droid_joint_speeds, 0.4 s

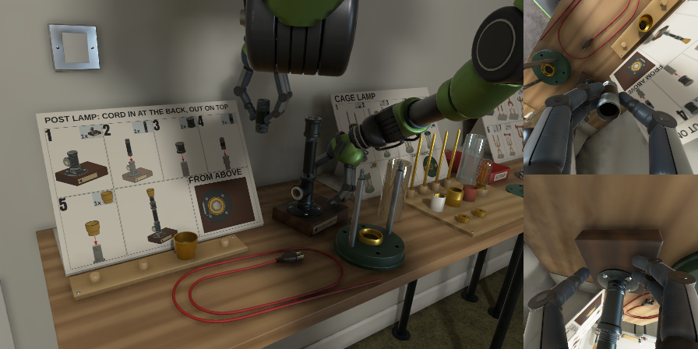R joints 17 21 44 69 -45 110, 612 -242 61, 11 41 -91, -94 -25 -23, 60, tips 0 -39 145, 12 38 146, -12 38 147. L joints -35 27 78 -39 -93 -108, 579 -42 275, 1 0 -100, 73 68 0, 18, tips 0 18 145, 12 -18 147, -12 -17 146. Torso joints 842. Base. Camera -97 335 451, 81 -46 -36, -48 -88 5

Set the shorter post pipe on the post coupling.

[0.00, 0.00, 0.00, 0.00, 0.00, 0.00, 0.44, 0.000, 0.000, 0.000, 0.000, 0.000, 0.000, 0.000, 0.000, 0.000, -0.24, 0.59, -0.90, -0.03, -0.15, 0.65, 0.98, 0.000, 0.000, 0.000, 0.000, -0.002, 0.001, 0.000, -0.002, 0.003, 0.000, 0.000, 0.000, 0.000]
